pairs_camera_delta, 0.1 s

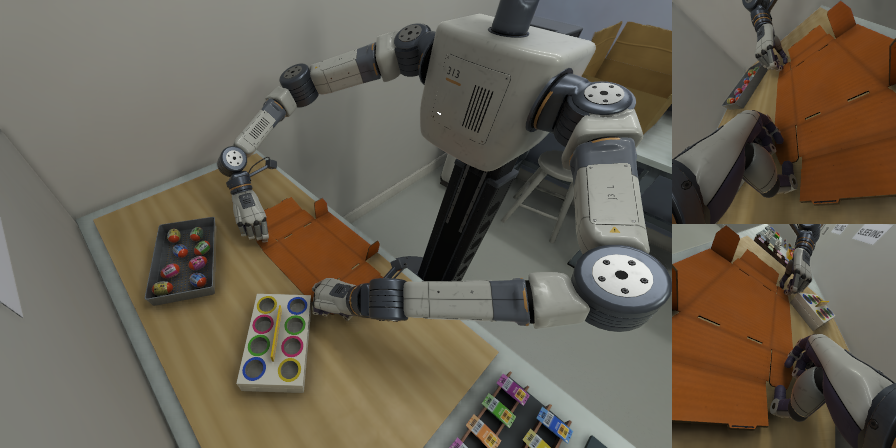R -211 37 907, 5 79 61, 44 53 -72, 17, tips 16 23 108, 17 67 107, 6 43 74, -10 40 66, -21 39 60. L -12 198 754, -14 63 76, 83 50 -26, 17, tips 16 -23 108, 17 -67 107, 6 -43 74, -10 -40 66, -21 -39 59. Base. Camera 688, 2 -70 -71

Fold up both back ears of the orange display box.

R: position x=+6 y=-6 z=-15 rotation rx=-0.3 ry=+0.2 rz=-0.3 grip=-14 thumb thumb_x=+1 thumb_y=+4 thumb_z=-2 index index_x=+0 index_y=+0 index_z=+0 middle middle_x=+0 middle_y=+0 middle_z=+0 ring ring_x=+0 ring_y=-1 ring_z=+0 little little_x=-1 little_y=+0 little_z=+0 | L: position x=-5 y=-15 z=-6 rotation rx=+0.3 ry=-0.2 rz=+0.2 grip=-14 thumb thumb_x=+2 thumb_y=-3 thumb_z=-2 index index_x=+0 index_y=+0 index_z=+0 middle middle_x=+0 middle_y=+0 middle_z=+1 ring ring_x=+0 ring_y=+0 ring_z=+1 little little_x=+0 little_y=-1 little_z=+0
